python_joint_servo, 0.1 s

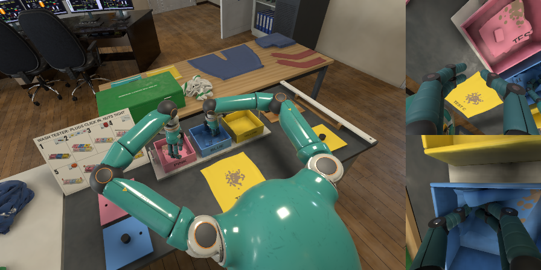R joints 128 45 -86 82 87 -87 -116, 624 -73 48, 25 -13 -96, -97 -3 -25, 4, tips 0 -11 145, 12 10 146, -12 10 147. L joints 140 72 -83 104 -65 96 24, 482 166 165, 0 0 -100, 77 -64 0, 25, tips 0 22 146, 12 -20 147, -12 -20 147. Torso joints 336. Base. Camera -114 269 850, 66 -25 -71, -43 -90 -9
right.servo_j([2.243, 0.781, -1.502, 1.424, 1.517, -1.511, -2.024])
right.gripper.move(0.004)
right.move_thumb(0.000, -0.011, 0.145)
right.move_index(0.012, 0.010, 0.146)
right.move_middle(-0.012, 0.010, 0.147)
left.servo_j([2.439, 1.251, -1.444, 1.815, -1.132, 1.683, 0.413])
left.gripper.move(0.025)
left.move_thumb(0.000, 0.022, 0.146)
left.move_index(0.012, -0.020, 0.147)
left.move_middle(-0.012, -0.020, 0.147)
torso.move(0.336)
base.move(0.000, 0.000, 0.000)

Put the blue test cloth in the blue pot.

right.servo_j([2.244, 0.792, -1.508, 1.433, 1.510, -1.521, -2.029])
right.gripper.move(0.005)
right.move_index(0.012, 0.010, 0.147)
right.move_middle(-0.012, 0.011, 0.147)
left.move_thumb(0.000, 0.021, 0.146)
left.move_middle(-0.012, -0.021, 0.147)
